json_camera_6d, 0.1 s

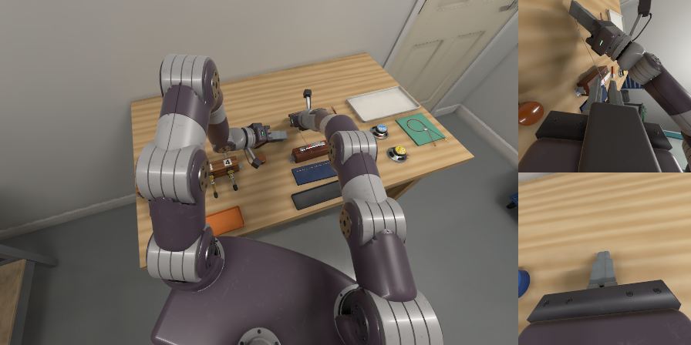R 143 -235 954, -25 -27 93, 94 -28 17, 0. L 77 -125 782, 84 -13 52, 49 -19 -85, 15. Camera 1564, 0 -53 -85
{"right": {"position": [0.143, -0.235, 0.954], "rotation": [-0.214, -0.920, -0.329, 0.944, -0.281, 0.171], "gripper": 0.000}, "left": {"position": [0.077, -0.125, 0.782], "rotation": [-0.208, -0.974, 0.094, 0.493, -0.187, -0.849], "gripper": 0.015}}

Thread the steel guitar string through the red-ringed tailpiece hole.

{"right": {"position": [0.142, -0.240, 0.957], "rotation": [-0.212, -0.917, -0.337, 0.945, -0.281, 0.168], "gripper": 0.000}, "left": {"position": [0.077, -0.125, 0.782], "rotation": [-0.208, -0.974, 0.094, 0.493, -0.187, -0.850], "gripper": 0.015}}
